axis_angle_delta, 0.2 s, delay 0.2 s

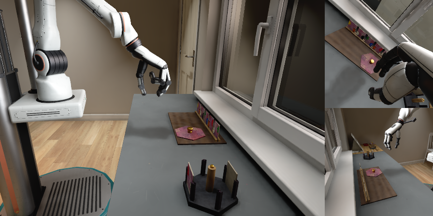R 491 -248 941, -2 0 -100, 100 -9 -2, 43, tips 22 31 177, 33 97 178, 9 94 178, -14 57 93, -30 55 85. Base. Camera 287 -1056 1145, 28 91 -32, 96 -29 2

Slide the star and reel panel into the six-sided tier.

position: 8.9 5.0 -1.8; rotation: -0.10 -0.49 -0.86 2.1; gripper: 1.8; thumb: 0.1 1.9 -0.3; index: -0.1 -1.4 -0.2; middle: 0.0 -1.0 -0.2; ring: 0.0 0.1 -0.3; little: 0.0 0.1 -0.3
base: 0.0 0.0 0.0
